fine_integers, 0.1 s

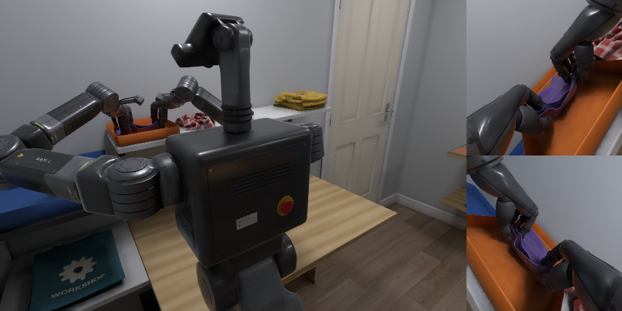R 561 29 1254, 32 15 -94, 85 39 35, 2, tips 17 37 125, 21 54 126, 5 54 125, -13 48 122, -28 50 109. L 561 139 1253, 31 -13 -94, -86 38 -34, 2, tips 17 -37 125, 21 -55 126, 4 -54 126, -12 -48 122, -27 -49 109. Base. Camera -474 283 1493, 81 -47 -35, -51 -86 -5
56081,2871,125378,15816,24525,4422,230,1659,3667,12458,2108,5429,12589,452,5366,12530,-1260,4772,12171,-2777,4996,10926,56079,13862,125346,-15950,24438,-4254,226,1669,-3703,12496,2115,-5494,12639,416,-5365,12584,-1249,-4816,12180,-2720,-4946,10938,0,0,0

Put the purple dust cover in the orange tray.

55666,2628,125185,15906,24651,4224,679,1510,3368,12409,2109,6037,12539,352,6026,12532,-1261,5703,12120,-2782,6077,10925,55611,14108,125142,-16049,24567,-4083,607,1470,-3355,12443,2114,-6099,12586,415,-5980,12531,-1249,-5746,12139,-2826,-6420,11038,6,-1,-1
